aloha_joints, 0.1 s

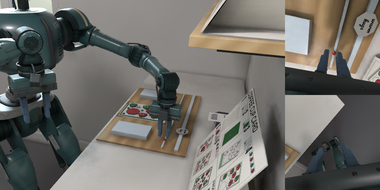R joints 79 61 -62 126 -83 108 -95, 350 -241 220, -1 0 -100, -34 -94 1, 45. L joints 70 23 -74 68 -109 90 -34, 559 142 43, -1 0 -100, 97 24 -1, 19. Torso joints 381. Base. Camera 952 -687 588, -47 79 -39, 85 52 3
[1.218, 0.397, -1.295, 1.179, -1.911, 1.573, -0.591, 0.17, 1.382, 1.060, -1.085, 2.207, -1.444, 1.889, -1.652, 0.41, 0.381, 0.000, 0.000, 0.000]

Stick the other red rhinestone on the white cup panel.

[1.219, 0.380, -1.299, 1.148, -1.920, 1.560, -0.586, 0.17, 1.381, 1.061, -1.085, 2.207, -1.444, 1.889, -1.652, 0.41, 0.381, 0.000, 0.000, 0.000]
